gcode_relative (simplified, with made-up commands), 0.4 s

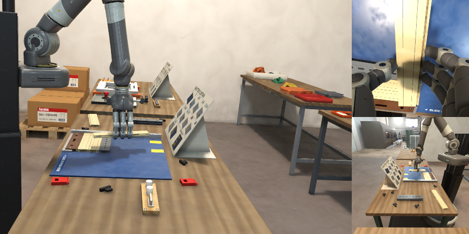R 359 -228 82, 4 -2 -100, -22 -97 1, 46, tips 0 -36 176, 30 33 178, 0 34 178, -30 34 178. Base. Camera -182 -1709 541, 46 85 -23, 89 -46 9

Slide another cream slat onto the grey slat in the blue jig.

G91 G1 X-33.6 Y-79.9 Z-6.9 A-0.3 B-0.3 C-44.2 S31.0
